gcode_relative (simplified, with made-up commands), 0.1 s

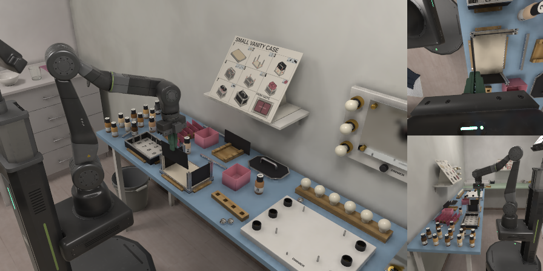R 346 -183 169, 0 -7 -100, 100 -2 0, 2. Base. Camera -386 -1127 908, 60 63 -50, 73 -69 0

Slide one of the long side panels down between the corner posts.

G91 G1 X-0.4 Y0.4 Z-1.7 A0.0 B0.0 C0.0 S0.0
